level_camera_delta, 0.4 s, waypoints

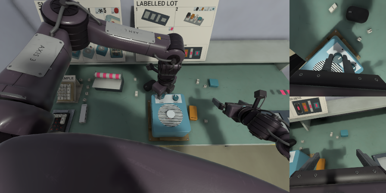R 386 522 274, 7 65 76, 100 0 -9, 110. L 86 550 328, 0 100 0, 72 0 69, 29. Base. Camera 701, 0 86 50, 100 0 0

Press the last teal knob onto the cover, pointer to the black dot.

R501500500 L501513501500502500472 B500500500
